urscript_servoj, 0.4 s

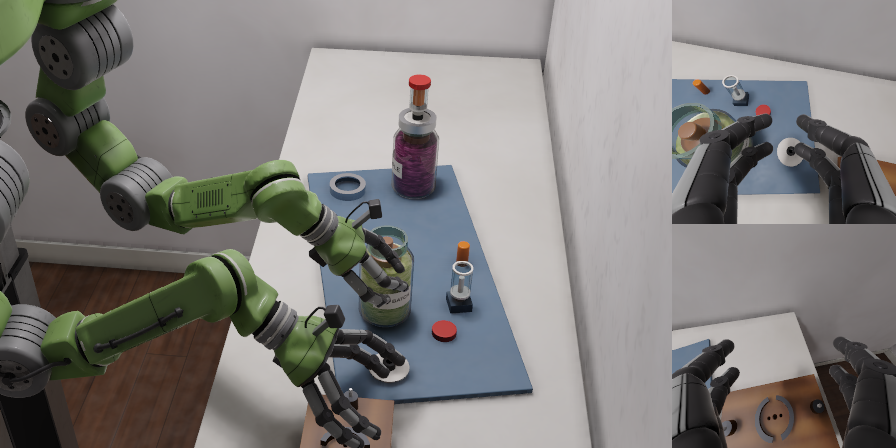R joints -5 -40 69 92 144 79 -98, 569 -207 234, 81 -14 -57, -17 -98 0, 110, tips 18 -63 147, 18 63 147, -18 63 147, -18 -63 147. L joints -26 -25 66 78 126 99 -88, 568 75 189, 67 12 -73, 20 -98 2, 26, tips 18 21 147, 18 -21 146, -18 -20 146, -18 21 146. Torso joints 787. Base. Camera 615 -1009 1143, -10 78 -61, 99 12 0
servoj([-0.0913, -0.6942, 1.1980, 1.6038, 2.5134, 1.3866, -1.7169]) # right
rq_move(32) # right
set_thumb([0.018, -0.063, 0.147]) # right
set_index([0.018, 0.063, 0.147]) # right
set_middle([-0.018, 0.063, 0.147]) # right
set_ring([-0.018, -0.063, 0.147]) # right
servoj([-0.4493, -0.4296, 1.1468, 1.3562, 2.1927, 1.7254, -1.5277]) # left
rq_move(202) # left
set_thumb([0.018, 0.021, 0.147]) # left
set_index([0.018, -0.021, 0.146]) # left
set_middle([-0.018, -0.020, 0.146]) # left
set_ring([-0.018, 0.021, 0.146]) # left
set_torso([0.787])
set_base([0.000, 0.000, 0.0000])

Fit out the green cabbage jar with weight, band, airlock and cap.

servoj([-0.0909, -0.6942, 1.1975, 1.6039, 2.5147, 1.3857, -1.7171]) # right
rq_move(31) # right
servoj([-0.5224, -0.4274, 0.8721, 1.3723, 2.1966, 1.2692, -1.1836]) # left
set_middle([-0.018, -0.021, 0.146]) # left
set_base([0.000, 0.000, -0.0002])
